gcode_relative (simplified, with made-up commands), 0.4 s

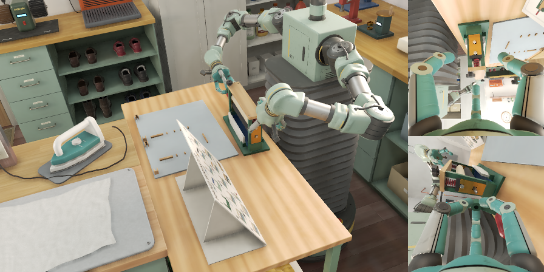R 368 -149 996, 7 97 -22, -25 -19 -95, 14, tips 0 -15 146, 13 7 146, -13 8 146. L 402 285 1092, -5 -65 -76, 93 24 -27, 89, tips 0 53 147, 45 -26 147, -45 -26 147. Base. Camera 894 1306 1875, -21 -78 -59, -94 32 -9

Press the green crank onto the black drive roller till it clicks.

T1 G91 G1 X2.2 Y25.6 Z-9.8 A7.8 B-9.3 C0.2 S0.2
T2 G91 G1 X0.0 Y8.6 Z-11.0 A-3.7 B11.9 C10.8 S88.7
